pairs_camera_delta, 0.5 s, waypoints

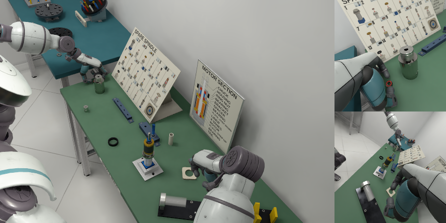R 115 232 1092, -7 70 71, -50 -64 59, 12, tips 24 35 133, 26 81 135, 9 55 93. L -387 -160 1745, 4 85 53, -94 21 -27, 16, tips 24 -32 133, 26 -84 135, 9 -55 93. Base. Camera 1143, 7 -71 -70

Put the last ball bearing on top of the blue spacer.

R: position x=+0 y=+0 z=+0 grip=+1 thumb thumb_x=+0 thumb_y=-1 thumb_z=-1 index index_x=+0 index_y=+0 index_z=+0 middle middle_x=+0 middle_y=+0 middle_z=+0 | L: position x=+0 y=+3 z=+3 grip=+1 thumb thumb_x=+0 thumb_y=+1 thumb_z=+0 index index_x=+0 index_y=+0 index_z=+0 middle middle_x=+0 middle_y=+0 middle_z=-1 | base forward=+0 left=+0 turn_left=+0.0
